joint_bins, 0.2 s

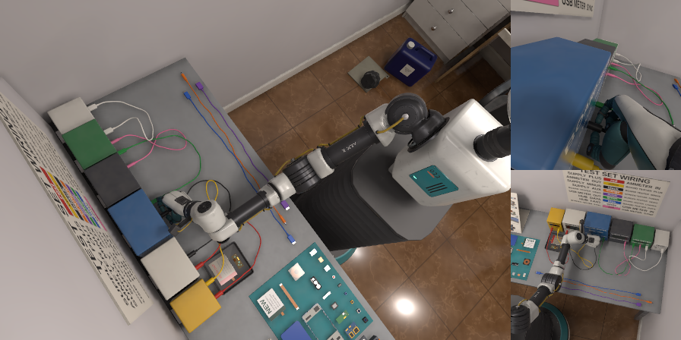R joints 43 12 45 -31 -66 108, 628 -465 30, 42 -5 -91, -13 -99 0, 7, tips 17 31 106, 18 61 107, 7 45 63, -10 42 56, -22 41 51. Torso joints 334. Base. Camera 679 -271 1118, -33 -9 -94, -71 68 18

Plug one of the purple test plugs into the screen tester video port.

128 128 128 128 128 128 19 128 128 128 127 130 128 128 127 132 128 128 131 128 127 131 128 128 128 128
